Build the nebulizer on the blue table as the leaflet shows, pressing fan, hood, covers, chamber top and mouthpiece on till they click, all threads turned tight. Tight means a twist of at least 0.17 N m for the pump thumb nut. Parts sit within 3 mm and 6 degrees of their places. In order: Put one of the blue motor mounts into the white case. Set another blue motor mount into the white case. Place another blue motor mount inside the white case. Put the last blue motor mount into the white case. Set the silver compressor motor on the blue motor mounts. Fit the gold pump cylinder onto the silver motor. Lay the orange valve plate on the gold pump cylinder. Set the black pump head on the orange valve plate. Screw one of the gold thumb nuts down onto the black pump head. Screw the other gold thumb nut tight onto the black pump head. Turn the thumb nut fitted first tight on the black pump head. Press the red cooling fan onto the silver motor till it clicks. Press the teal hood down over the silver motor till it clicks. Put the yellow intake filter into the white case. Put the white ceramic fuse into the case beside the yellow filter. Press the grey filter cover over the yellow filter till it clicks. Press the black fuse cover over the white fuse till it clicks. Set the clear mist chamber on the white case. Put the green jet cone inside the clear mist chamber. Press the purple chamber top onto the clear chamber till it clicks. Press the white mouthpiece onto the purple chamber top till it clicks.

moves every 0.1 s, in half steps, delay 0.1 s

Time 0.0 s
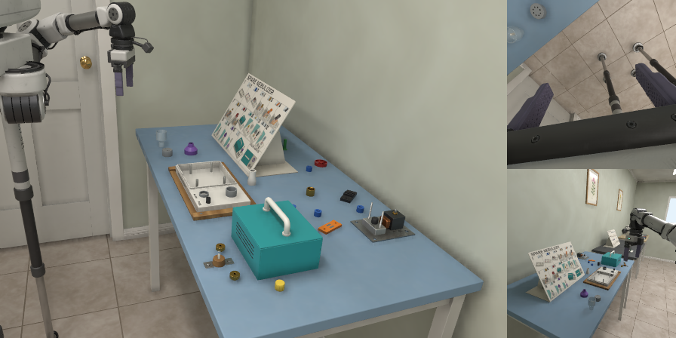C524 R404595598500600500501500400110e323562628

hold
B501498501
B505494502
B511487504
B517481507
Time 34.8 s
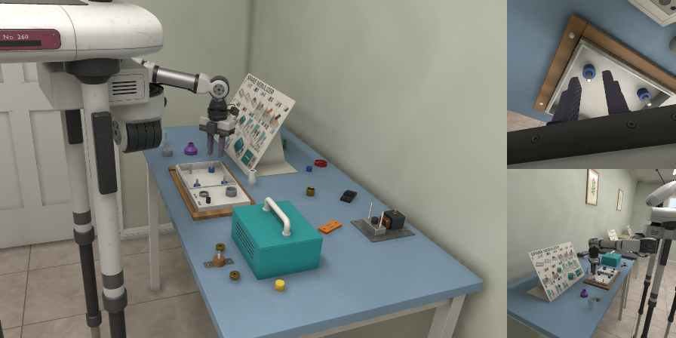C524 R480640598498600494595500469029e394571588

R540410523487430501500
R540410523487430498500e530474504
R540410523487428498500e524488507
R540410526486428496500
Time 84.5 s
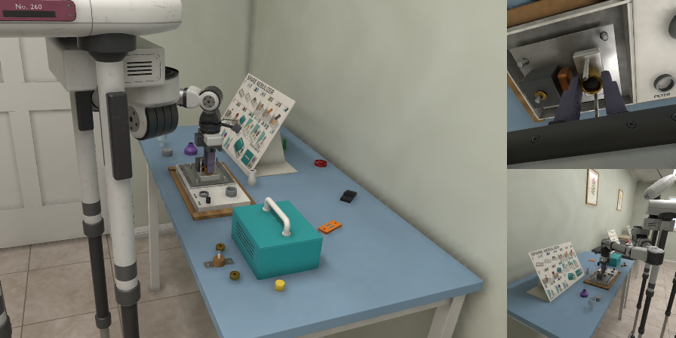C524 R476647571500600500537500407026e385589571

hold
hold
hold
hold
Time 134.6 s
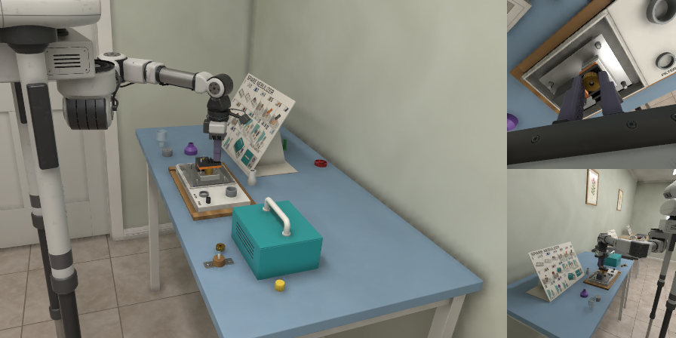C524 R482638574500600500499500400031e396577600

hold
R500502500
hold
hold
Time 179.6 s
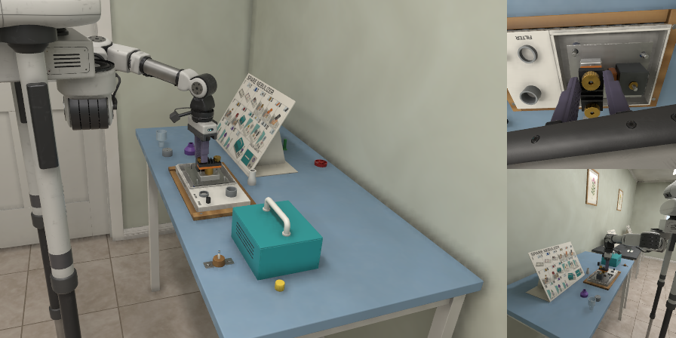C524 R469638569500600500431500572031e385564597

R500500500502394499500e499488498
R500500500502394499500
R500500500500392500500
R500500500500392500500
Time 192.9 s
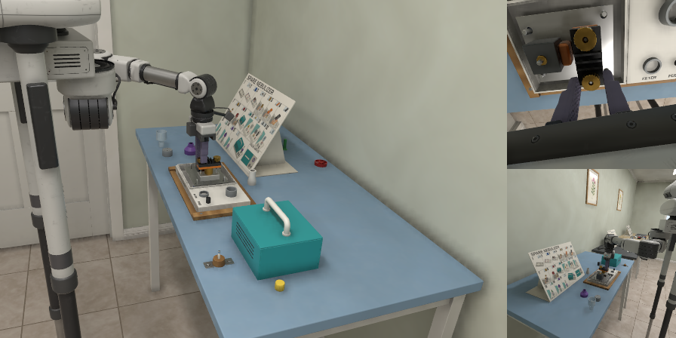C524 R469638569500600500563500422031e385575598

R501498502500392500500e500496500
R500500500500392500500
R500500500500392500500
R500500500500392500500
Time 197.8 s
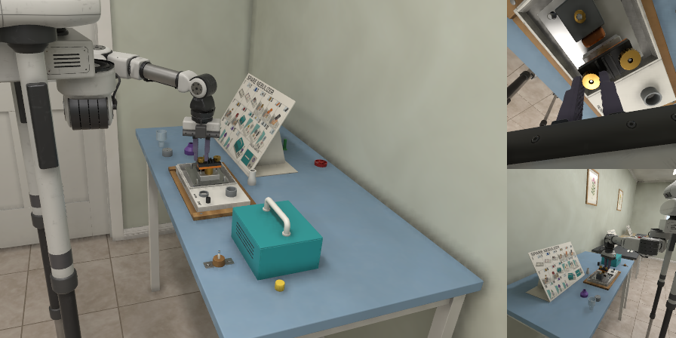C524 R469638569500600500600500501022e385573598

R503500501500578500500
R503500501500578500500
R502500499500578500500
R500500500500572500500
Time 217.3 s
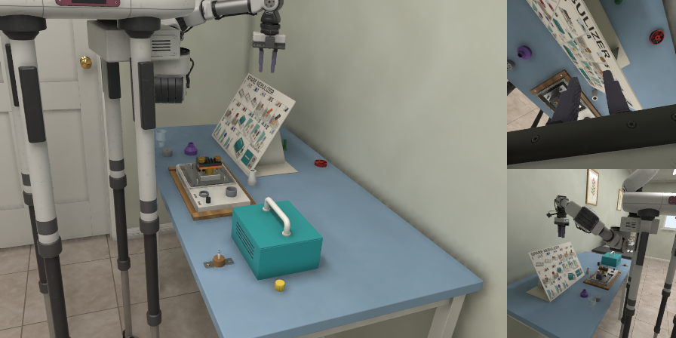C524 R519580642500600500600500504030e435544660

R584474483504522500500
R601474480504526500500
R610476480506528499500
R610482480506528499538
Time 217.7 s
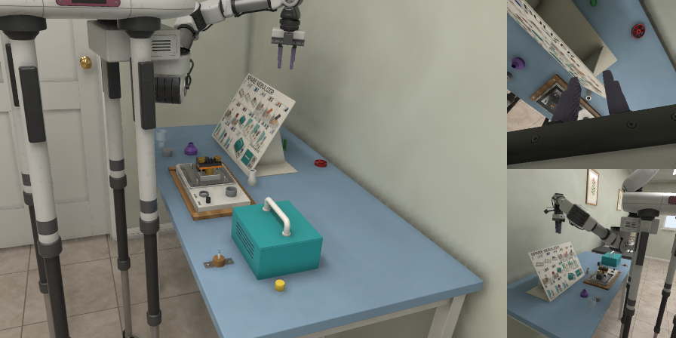C524 R539575638500600503599501487030e456541658

R608498481505526497500
R604520481505526497500
R588556485505528497500
R567584488505528497500
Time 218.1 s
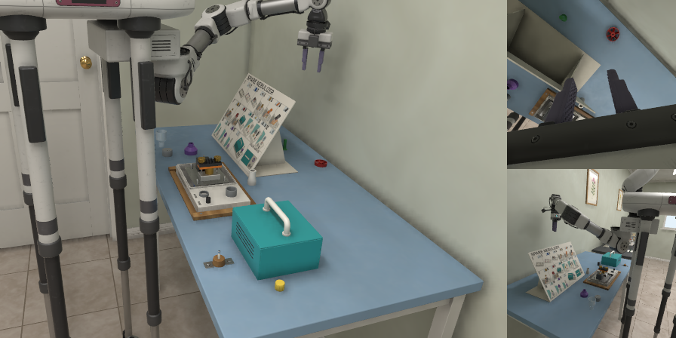C524 R561579634501600506595501467056e476543653

R544604494505528497500
R530610497504528495500
R522614499504528495500
R520614498504526495500
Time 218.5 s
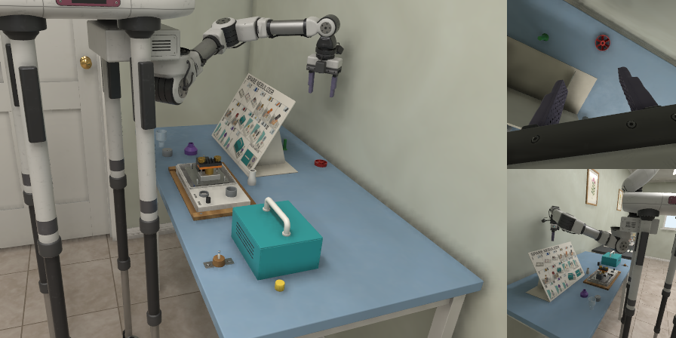C524 R568601634505599509586500449068e481554656

R520614498503526498500
R520612498503528498500
R519612496504528495500
R519608496504526495500
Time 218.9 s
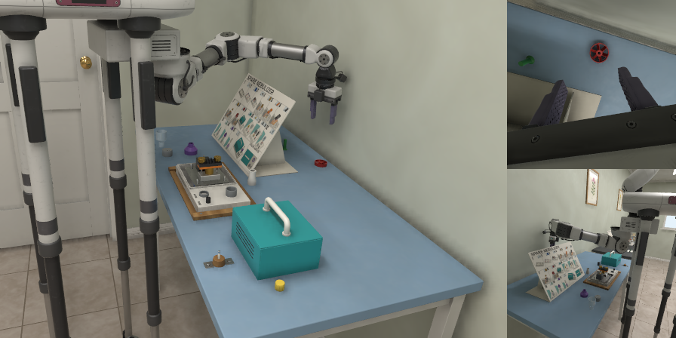C524 R572625633509599510574500433068e483566658

R517590497503522496500
R514570497501516497500
R506538499
R502512499500502500500
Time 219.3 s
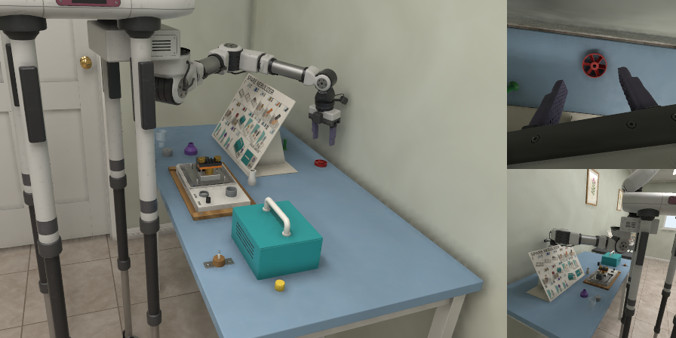C524 R575641632512599510566500425068e485574659

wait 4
R498500501
hold
hold
hold
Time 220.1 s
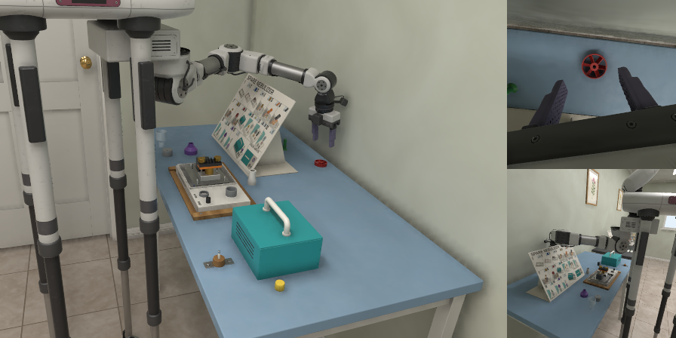C524 R575640632512599510566500425068e485574659

Re503480496
Re504450491
Re505426484
Re505418476
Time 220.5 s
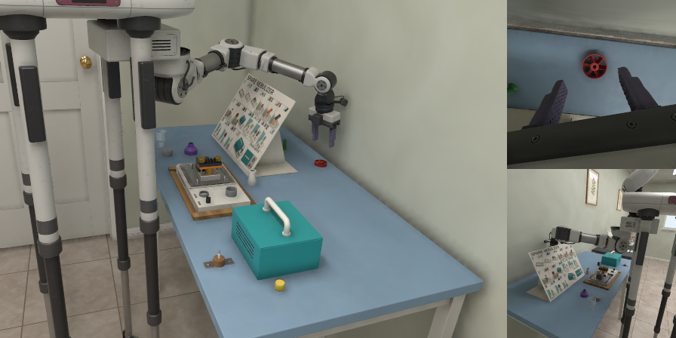C524 R575641632512599510566500425068e485565657

Re509420470
R500498500e511426466
Re512432464
Re513436461
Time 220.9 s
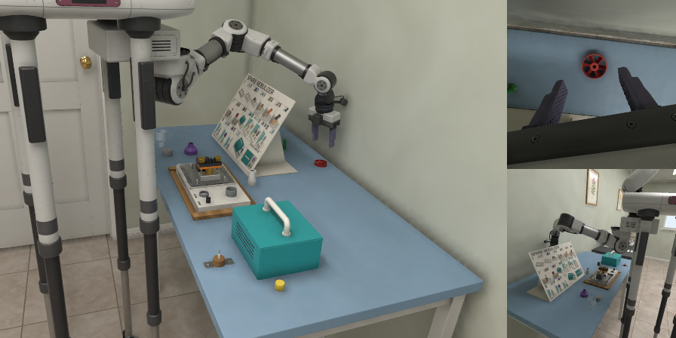C524 R575641632512599510566500425068e488549650

Re514442460
R500498500
Re504484486
hold
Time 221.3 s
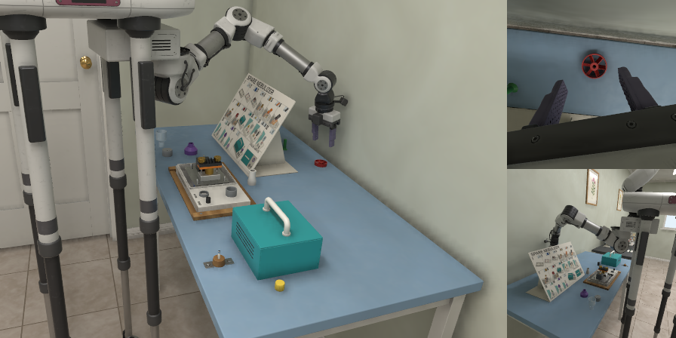C524 R575640632511599510566500425068e490541644

hold
hold
R502526499502500499500e503530517
R502550499e503558530
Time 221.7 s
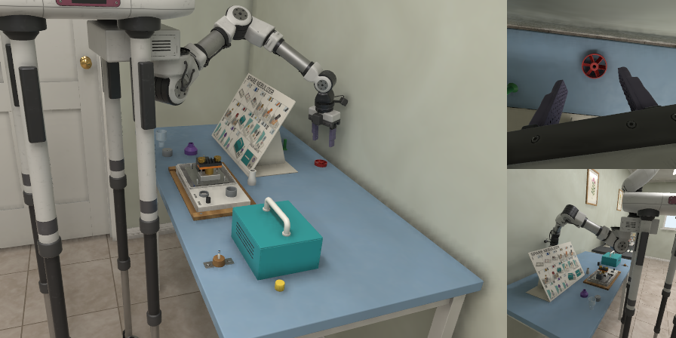C524 R575642632512599511566500425068e490543645

R502562499e504566532
R502554499e505560525
R500534500
hold
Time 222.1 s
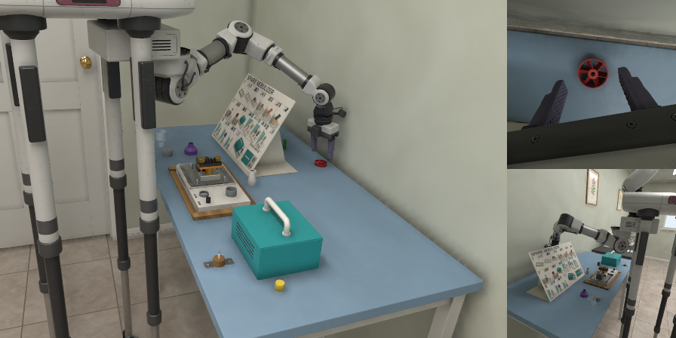C524 R575653632512599511566500425068e491555650

hold
hold
Re502486492
Re510464476
Re516450463
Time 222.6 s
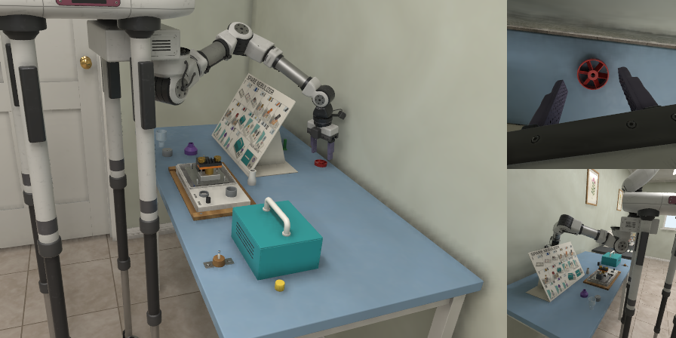C524 R575653632512599511566500425068e492552648

R502498499499502498500e519448460
Re520452457
R500500500500500500500e518458458
Re512476473
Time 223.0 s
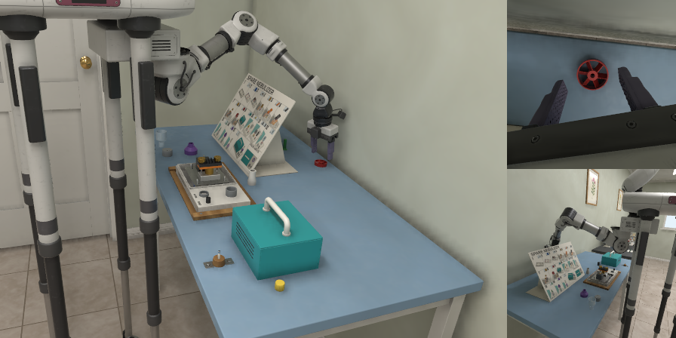C524 R575653632513599511565500424068e496542639

R500498500
hold
hold
hold
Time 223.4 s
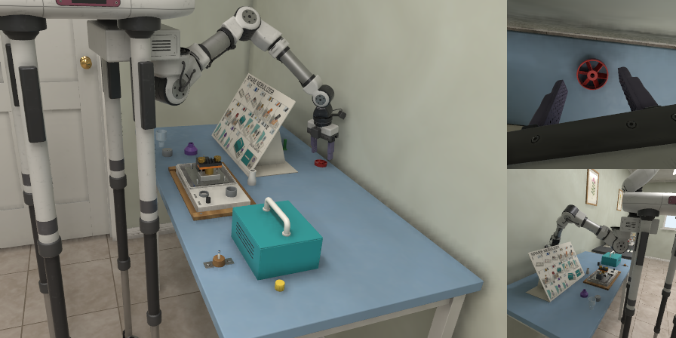C524 R575653632512599511566500424068e497541638

R499522498e504522511
R497542499498500501500e505540522
R498546501e503546526
R500534500e501540522
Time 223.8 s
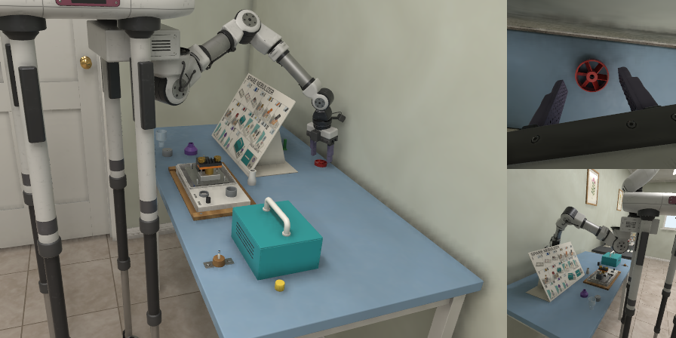C524 R575658632512599510566500424068e497547642

R499518498e499524514
hold
hold
R502500499500500500460
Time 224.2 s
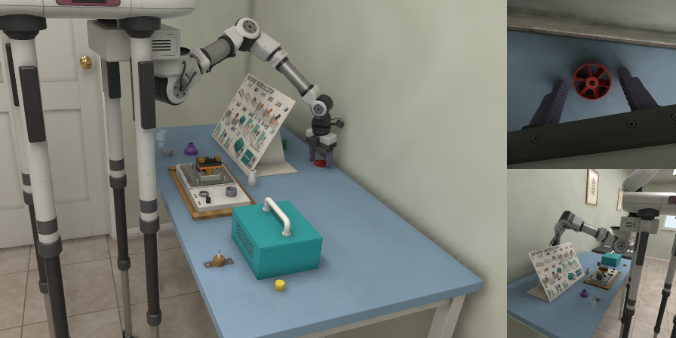C524 R575661632512599510566500424068e497550643

R500500500500500500460
R500500500500500500460
hold
hold
hold
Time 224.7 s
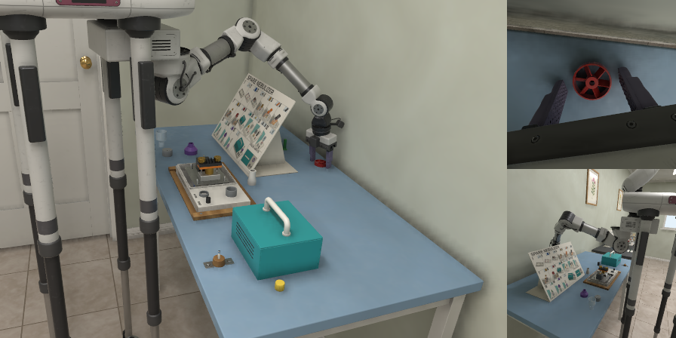C524 R575661632512599510566500425056e497550643

R500500500500500500460
R500500500500500500490
R500500500500500500490
R500500500500500500490
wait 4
R500492500
R500482496e489500509
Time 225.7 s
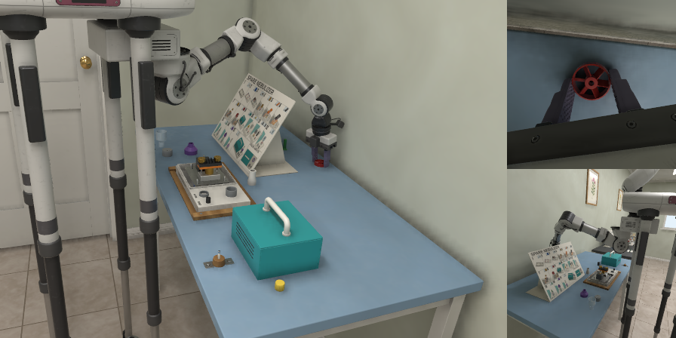C524 R575661632512599510566500425046e497550643

R494458476e476498518
R487438457e470500524
R482424439e470500524
R481430428500496500500e479510521
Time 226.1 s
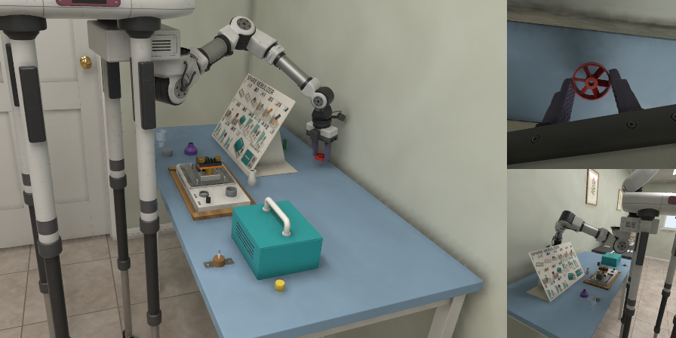C524 R573649624512599510565500424046e491549648

R481444433500476500500e493522516
R483462441498454501500e508536510
R484478443498438501500e520532498
R482490439500428500500e531514482
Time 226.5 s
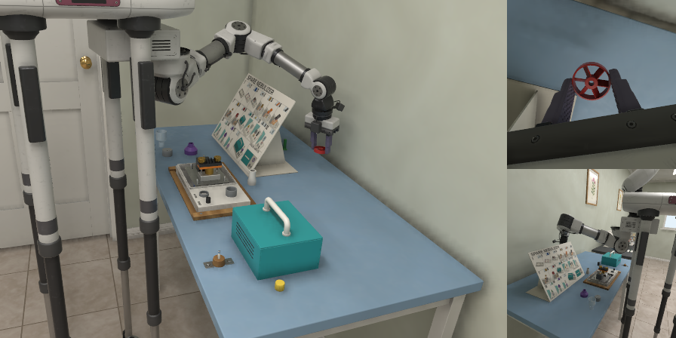C524 R569640611509599513584499446046e492555649

R481496437500426500500e536494471
R481498437500426500500e537504472
R479500438500424500500e536522478
R479502438500426500500
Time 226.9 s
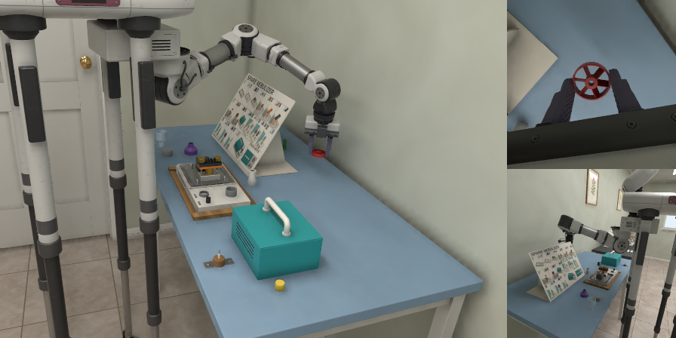C524 R565639597501599516600500498046e499556644

R481500442500434500500
R484500447498446501500
R491500468498468501500
hold
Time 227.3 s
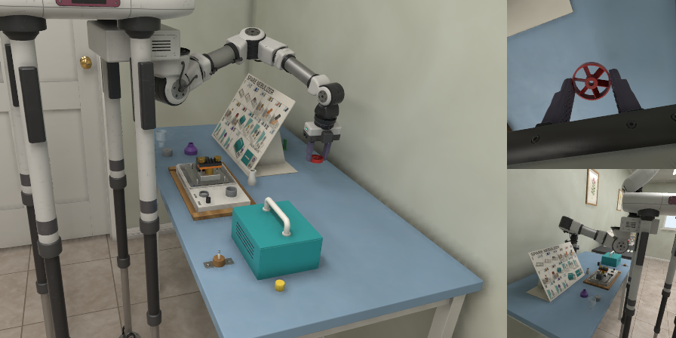C524 R562639587494599515594500535046e504557639

hold
hold
B499500500
B493501500
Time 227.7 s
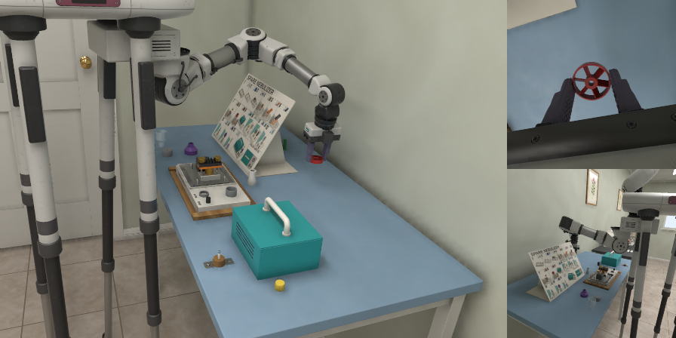C524 R562639587494599515593500536046e504557639

R499500498 B481503500
B467505500
R495496498 B455508500
B446510500
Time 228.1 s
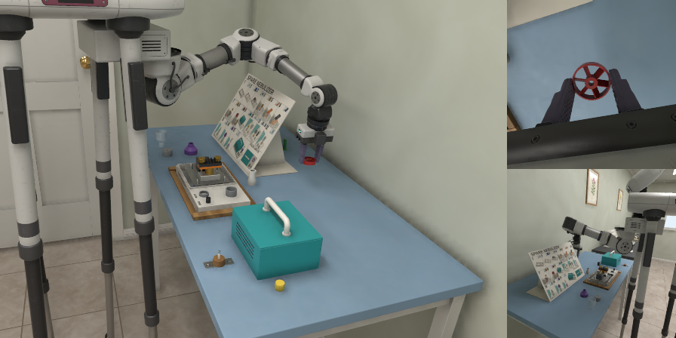C524 R551639582494599515593501536046e493557635

B440511499
B437511499
B437510500
B440510500
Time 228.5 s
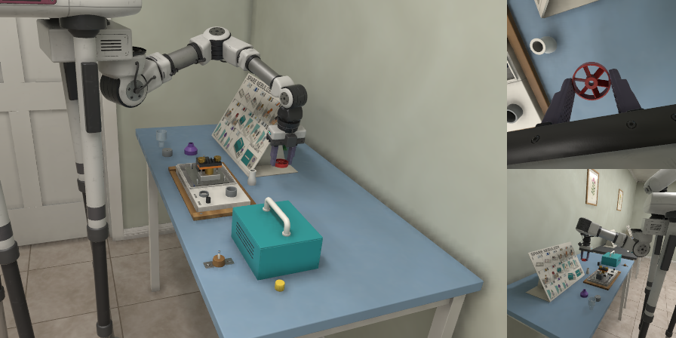C524 R526639572494599515593500536046e469557625

B447509500
B457508499
R503502501 B468505500
B481503500
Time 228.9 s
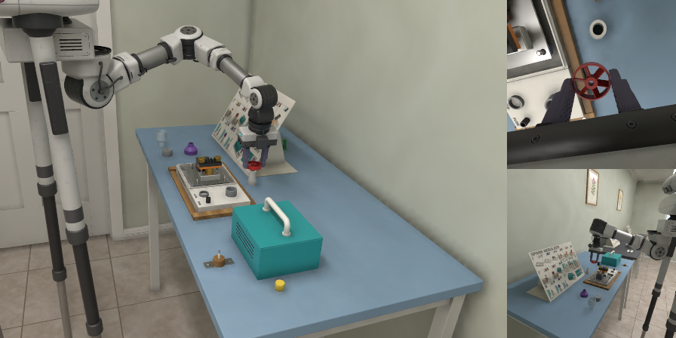C524 R508639565494599515594500535046e451557617

hold
hold
hold
hold
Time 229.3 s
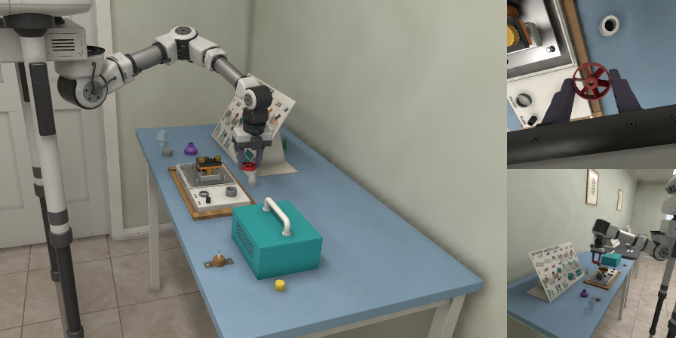C524 R507640564494599515593500535046e449557617

hold
hold
hold
hold
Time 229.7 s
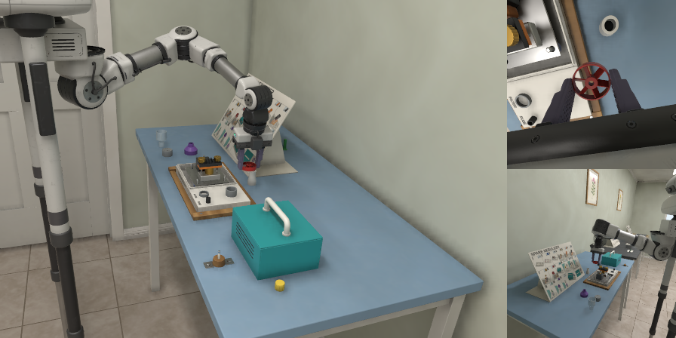C524 R507639564494599515594500535046e449557617

hold
R484486509
R468470520
R451454532e451494543
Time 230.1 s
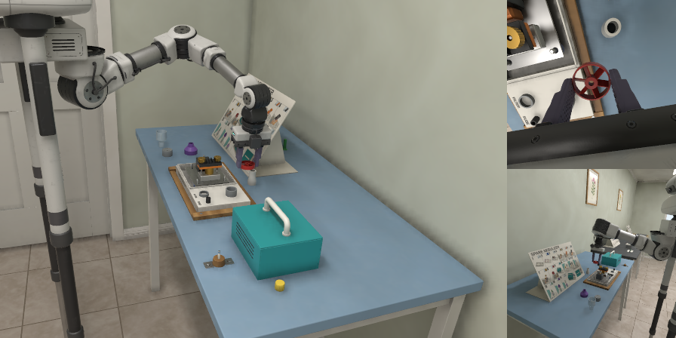C524 R503636566494599515594500535046e446554619

R439448539e439496550
R430452543e430504555
R425460546e424508553
R423480550e421510551
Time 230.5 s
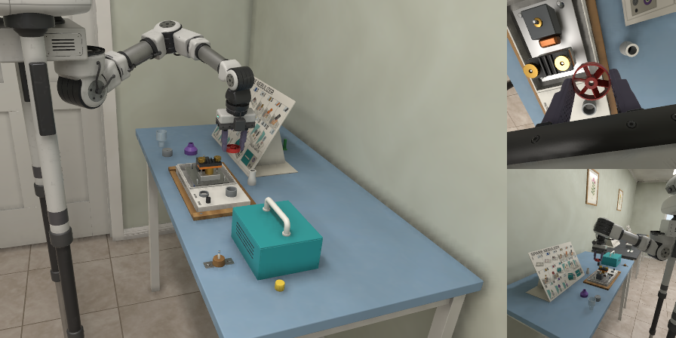C524 R489626574495599515594500535046e431555630

R421504551
R425532546
R436550540
R453552531
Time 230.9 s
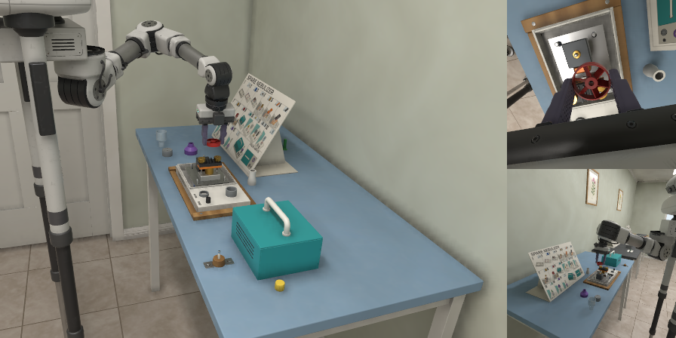C524 R474631584495599515594500535046e415557638

R468544520
R484526509
R495508503
hold
